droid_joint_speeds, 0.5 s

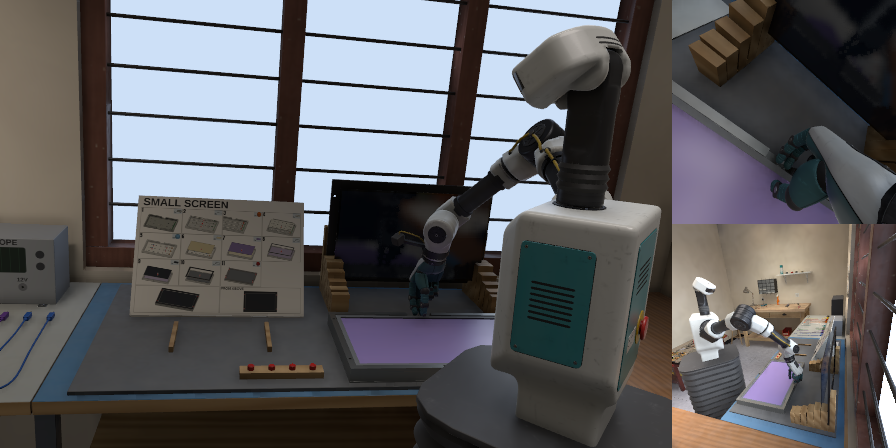R joints -44 127 89 -71 34 -122, 426 -425 876, -27 26 -93, 67 -64 -38, 22, tips 15 28 124, 23 66 125, 6 66 125, -10 40 66, -22 39 60. Torso joints 317. Base. Camera -171 829 1433, 56 -79 -25, -80 -59 8

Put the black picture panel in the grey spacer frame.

[0.22, -0.07, 0.04, -0.03, 0.20, -0.05, 0.76, 0.000, 0.000, 0.000, 0.000, 0.000, 0.000, 0.000, 0.000, 0.000, 0.000, 0.000, 0.000, 0.000, 0.000, 0.000, 0.000, 0.000, 0.000, 0.000]
